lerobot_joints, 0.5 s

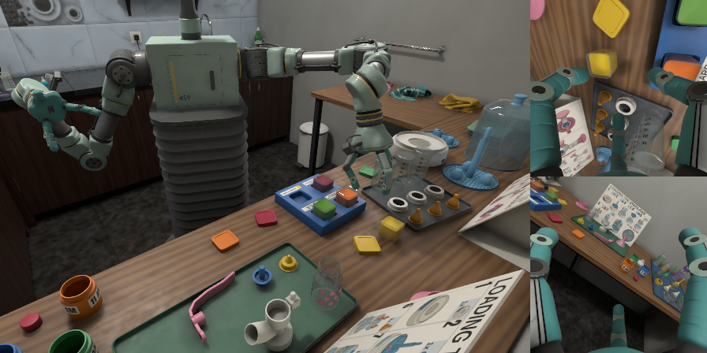R joints -9 26 80 142 -96 108 -147, 261 -348 245, 80 60 -7, 60 -80 6, 142, tips 0 -82 147, 71 41 147, -71 41 147. L joints 103 59 -103 98 -129 94 -113, 558 404 126, 29 14 -95, -52 -80 -28, 77, tips 0 47 147, 40 -24 147, -40 -23 146. Torso joints 317. Base. Camera 1102 -11 528, -83 20 -52, 23 97 1
{"right_j1.pos": -9.3, "right_j2.pos": 25.6, "right_j3.pos": 80.2, "right_j4.pos": 141.7, "right_j5.pos": -95.7, "right_j6.pos": 108.0, "right_j7.pos": -147.1, "right_grip.pos": 100, "right_thumb_x.pos": 0.0, "right_thumb_y.pos": -81.8, "right_thumb_z.pos": 146.7, "right_index_x.pos": 70.7, "right_index_y.pos": 40.8, "right_index_z.pos": 146.7, "right_middle_x.pos": -70.7, "right_middle_y.pos": 40.8, "right_middle_z.pos": 146.7, "left_j1.pos": 102.8, "left_j2.pos": 59.4, "left_j3.pos": -102.9, "left_j4.pos": 97.6, "left_j5.pos": -129.4, "left_j6.pos": 94.4, "left_j7.pos": -113.4, "left_grip.pos": 54, "left_thumb_x.pos": 0.0, "left_thumb_y.pos": 46.7, "left_thumb_z.pos": 146.6, "left_index_x.pos": 40.4, "left_index_y.pos": -23.6, "left_index_z.pos": 146.8, "left_middle_x.pos": -39.7, "left_middle_y.pos": -23.0, "left_middle_z.pos": 146.4, "t1.pos": 316.7, "forward.pos": 0.0, "left.pos": 0.0, "turn_left.pos": 0.0}

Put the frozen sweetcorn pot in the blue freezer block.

{"right_j1.pos": -9.3, "right_j2.pos": 25.6, "right_j3.pos": 80.3, "right_j4.pos": 141.7, "right_j5.pos": -95.7, "right_j6.pos": 108.0, "right_j7.pos": -147.1, "right_grip.pos": 100, "right_thumb_x.pos": 0.0, "right_thumb_y.pos": -81.8, "right_thumb_z.pos": 146.7, "right_index_x.pos": 70.7, "right_index_y.pos": 40.8, "right_index_z.pos": 146.8, "right_middle_x.pos": -70.7, "right_middle_y.pos": 40.8, "right_middle_z.pos": 146.8, "left_j1.pos": 100.4, "left_j2.pos": 53.0, "left_j3.pos": -105.6, "left_j4.pos": 79.7, "left_j5.pos": -123.7, "left_j6.pos": 86.3, "left_j7.pos": -144.2, "left_grip.pos": 54, "left_thumb_x.pos": 0.0, "left_thumb_y.pos": 46.9, "left_thumb_z.pos": 146.6, "left_index_x.pos": 39.7, "left_index_y.pos": -23.6, "left_index_z.pos": 146.9, "left_middle_x.pos": -39.9, "left_middle_y.pos": -23.3, "left_middle_z.pos": 146.4, "t1.pos": 316.7, "forward.pos": -0.2, "left.pos": -0.1, "turn_left.pos": 0.0}
